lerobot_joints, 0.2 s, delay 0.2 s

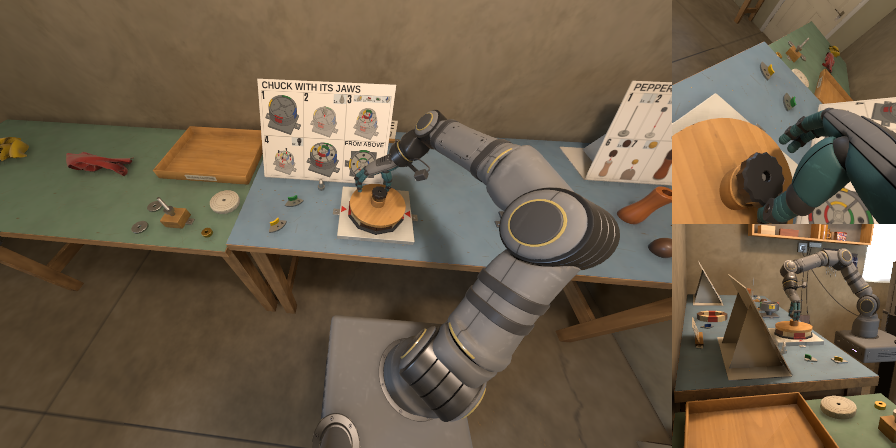R joints 43 33 57 88 10 64 -81, 491 99 953, -1 0 -100, 10 100 0, 62, tips 2 1 103, 18 75 105, 3 75 105. Torso joints 467. Base. Camera 14 164 1430, 59 5 -81, 8 -100 0
{"j1.pos": 42.7, "j2.pos": 33.2, "j3.pos": 56.6, "j4.pos": 88.1, "j5.pos": 10.2, "j6.pos": 63.7, "j7.pos": -81.0, "grip.pos": 77, "thumb_x.pos": 2.5, "thumb_y.pos": 0.6, "thumb_z.pos": 103.3, "index_x.pos": 18.0, "index_y.pos": 75.0, "index_z.pos": 105.4, "middle_x.pos": 2.9, "middle_y.pos": 75.3, "middle_z.pos": 105.3, "t1.pos": 467.0, "forward.pos": 0.0, "left.pos": 0.0, "turn_left.pos": 0.0}

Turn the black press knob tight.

{"j1.pos": 45.0, "j2.pos": 29.2, "j3.pos": 59.8, "j4.pos": 94.5, "j5.pos": 12.8, "j6.pos": 61.7, "j7.pos": -82.5, "grip.pos": 65, "thumb_x.pos": 16.2, "thumb_y.pos": 0.3, "thumb_z.pos": 104.1, "index_x.pos": 18.0, "index_y.pos": 75.2, "index_z.pos": 105.3, "middle_x.pos": 2.9, "middle_y.pos": 75.5, "middle_z.pos": 105.3, "t1.pos": 467.0, "forward.pos": -0.2, "left.pos": 0.0, "turn_left.pos": 0.0}
